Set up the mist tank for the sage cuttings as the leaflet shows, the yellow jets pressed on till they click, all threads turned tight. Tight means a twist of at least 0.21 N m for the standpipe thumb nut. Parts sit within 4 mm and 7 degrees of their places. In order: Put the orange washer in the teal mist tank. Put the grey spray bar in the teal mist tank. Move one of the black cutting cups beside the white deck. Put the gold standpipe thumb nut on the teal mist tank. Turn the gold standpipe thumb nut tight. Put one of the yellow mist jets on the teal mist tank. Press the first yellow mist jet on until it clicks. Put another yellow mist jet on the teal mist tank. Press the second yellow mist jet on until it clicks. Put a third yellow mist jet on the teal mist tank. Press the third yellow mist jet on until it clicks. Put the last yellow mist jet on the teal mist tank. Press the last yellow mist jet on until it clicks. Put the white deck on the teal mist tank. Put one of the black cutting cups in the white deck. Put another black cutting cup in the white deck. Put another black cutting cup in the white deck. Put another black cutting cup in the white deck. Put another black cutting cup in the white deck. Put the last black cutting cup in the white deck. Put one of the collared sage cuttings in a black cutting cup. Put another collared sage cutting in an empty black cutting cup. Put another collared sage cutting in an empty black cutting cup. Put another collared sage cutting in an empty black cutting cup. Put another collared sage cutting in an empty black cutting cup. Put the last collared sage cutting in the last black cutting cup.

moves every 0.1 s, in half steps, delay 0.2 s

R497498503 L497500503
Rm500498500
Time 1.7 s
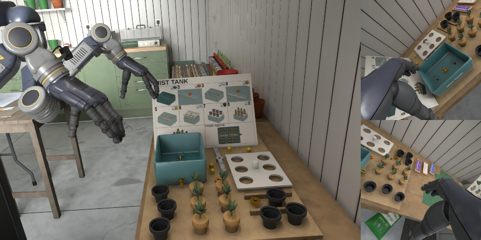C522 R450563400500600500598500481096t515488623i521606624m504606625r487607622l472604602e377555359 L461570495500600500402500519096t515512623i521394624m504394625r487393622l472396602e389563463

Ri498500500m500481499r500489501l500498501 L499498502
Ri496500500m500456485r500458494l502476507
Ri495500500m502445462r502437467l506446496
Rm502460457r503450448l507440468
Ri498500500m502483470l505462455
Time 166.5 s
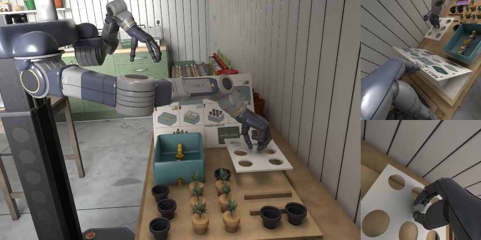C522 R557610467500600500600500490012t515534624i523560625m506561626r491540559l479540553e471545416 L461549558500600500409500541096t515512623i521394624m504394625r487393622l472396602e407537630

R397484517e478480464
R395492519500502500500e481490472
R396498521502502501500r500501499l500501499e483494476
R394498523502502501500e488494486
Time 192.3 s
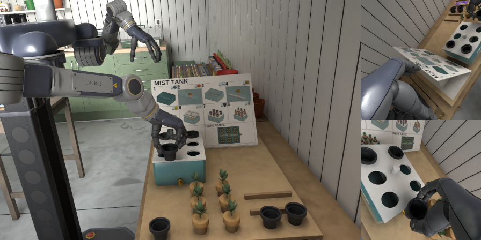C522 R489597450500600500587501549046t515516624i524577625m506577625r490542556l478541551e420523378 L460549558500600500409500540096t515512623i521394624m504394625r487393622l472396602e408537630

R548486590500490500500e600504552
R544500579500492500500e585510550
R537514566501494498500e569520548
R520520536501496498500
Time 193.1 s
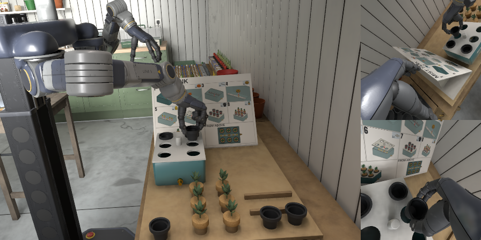C522 R506597480500600500581500558046t515516624i524577625m506577625r490542556l478541551e454528394 L461549558500600500409500541096t515512623i521394624m504394625r487393622l472396602e407537630

hold
R499512494
R499528492
R499538494500502500500
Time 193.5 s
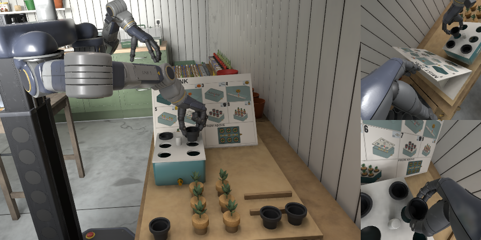C522 R506598480500600500581500558046t515516624i524577625m506577625r490542556l478541551e454528394 L460549558500600500409500540096t515512623i521394624m504394625r487393622l472396602e407537630

R498540499e507520503
R497530500e508512506
R497518500t501509499i499496500m500496499r500501500l500501500e505510504
R498508499t500503500i500499500m500499500l500501500e502508501
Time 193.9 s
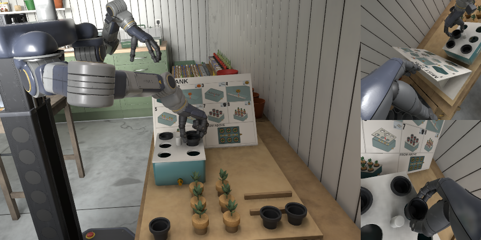C522 R506606479500600500582500557046t515516624i524577625m506577625r490542556l478541551e454533394 L460549558500600500409500541096t515512623i521394624m504394625r487393622l472396602e407537630

R498502499t500499500i500501500m500501500r500499500l500499500e500506500
Rt500498500i500502500m500502500r500499500l500499500
Rt500497500i500503500m500503500
Rt500496500i500504500m500504500
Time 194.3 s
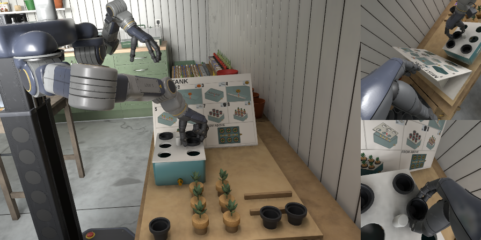C522 R506608479500600500582500557048t515515624i524578625m507578625r490542556l478542551e455534394 L460549558500600500409500540096t515512623i521394624m504394625r487393622l472396602e407537630

Rt500495500i500505500m500506500r500499504l500500503
Ri500505500m500505500l501499503
R497498500t500496500i500506500m500506500r500501505l502498504
R497480497i499506500m500506500r500500505l501499504
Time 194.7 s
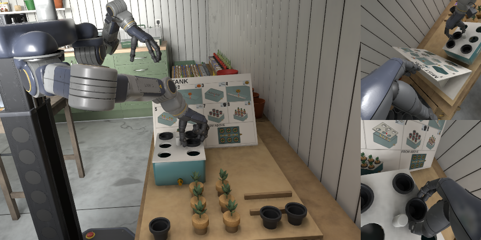C522 R506608479500600500582500557056t515511624i524582625m507582625r490541557l478541552e454534394 L460549558500600500409500541096t515512623i521394624m504394625r487393622l472396602e407537630

R494462488i499502500m500503500l500500504
R484472453498504499500i500499500m500499500r500499503
R473490419500510500500r500500502l500500502e434482455
R469502401500512500500e419484450
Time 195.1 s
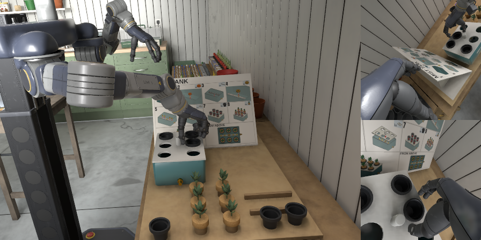C522 R506604478500600500582500557067t515507624i523588625m507589625r490541564l478539557e453532393 L461549558500600500409500541096t515512623i521394624m504394625r487393622l472396602e407537630

R469506401500512500500r500500501e414486454
R470508404500512500500e410488459
R470508404500512500500e410486469
R470508404500512500500e411482477
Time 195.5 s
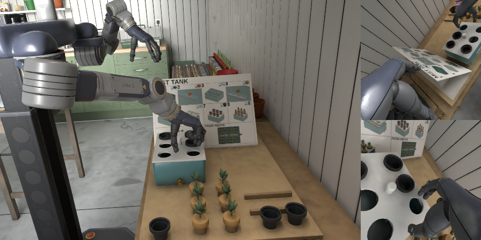C522 R500604458500600500586500550065t515507624i524587625m507587625r490540566l478539559e436528382 L460548558500600500409500541096t515512623i521394624m504394625r487393622l472396602e407537630

R468506402500512500500
R468506402499512502500
R470508404499512502500
R471508402500510500500
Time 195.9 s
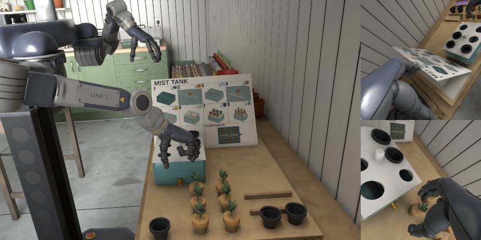C522 R493605437501600500591499542065t515507624i524587625m507587625r490540566l478539559e415525377 L460549558500600500409500541096t515512623i521394624m504394625r487393622l472396602e407537630

R471506402500510500500e426508502
R470506404500512500500e429514505
R470510407500512500500e434524506
R474522417500510500500
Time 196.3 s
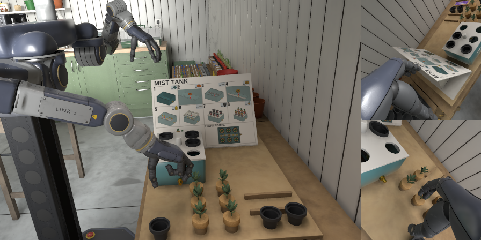C522 R487607415500600500594500534065t515507624i524587625m507587625r490540566l478539559e397525376 L460549558500600500409500541096t515512623i521394624m504394625r487393622l472396602e408537630

R480534435499506502500
R488532464499504502500
R494520488
R498508499
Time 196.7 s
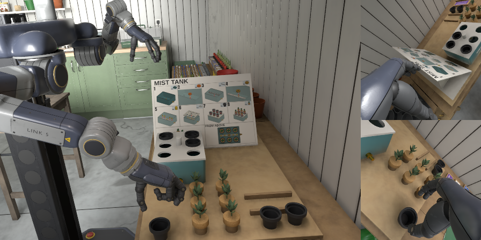C522 R481612397500600500596500527065t515507624i524587625m507587625r490540566l478539559e385533377 L460549558500600500409500541096t515512623i521394624m504394625r487393622l472396602e407537630

R499502502
hold
hold
R497512503
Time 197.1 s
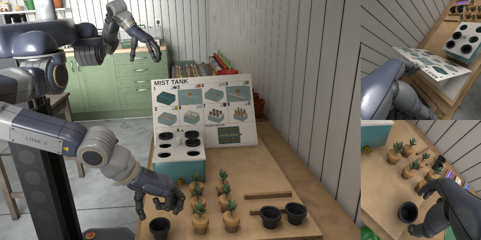C522 R481615395500600500597500526065t515507624i524587625m507587625r490540566l478539559e385535377 L461549558500600500409500541096t515512623i521394624m504394625r487393622l472396602e408537630

R496528505
R496538505498500499500e510516498
R497540503t500504500i500496500m500496500e511514496
R497528500t500512500i500488500m500488500
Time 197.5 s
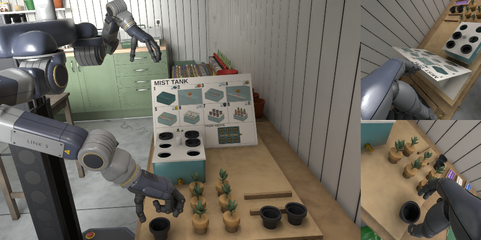C522 R481617396500600500597500526065t515507624i524587625m507587625r490540566l478539559e386537377 L460549558500600500409500541096t515512623i521394624m504394625r487393622l472396602e408537630

R497514500t500512500i500488500m500488500
Rt500502500i500499500m500499500
R497502500t501505500i499500500m500500499r500500499l501500499
Rt501509499i499498500m500497499r500500497l501500497
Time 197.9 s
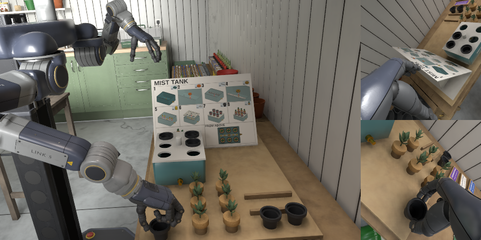C522 R481625396500600500597500526048t515515625i524577625m507578625r490540566l478539559e387539377 L461548558500600500409500541096t515512623i521394624m504394625r487393622l472396602e408537630

Rt501510498i500495499
Rt500511498i500493499m500493499r500500497l501500497
Rr500500497l501501498
Rl501501498
